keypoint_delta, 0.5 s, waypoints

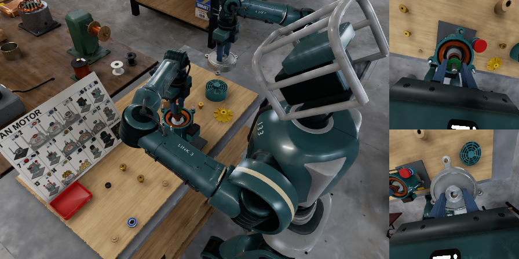R 126 650 938, 0 100 1, 59 0 81, 40. L -44 739 738, 0 100 1, 59 0 81, 33. Base. Camera 979, 2 76 65, 100 -3 0

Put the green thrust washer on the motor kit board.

R501499500522500531475500468 L488439482494500493505500507 B500500500
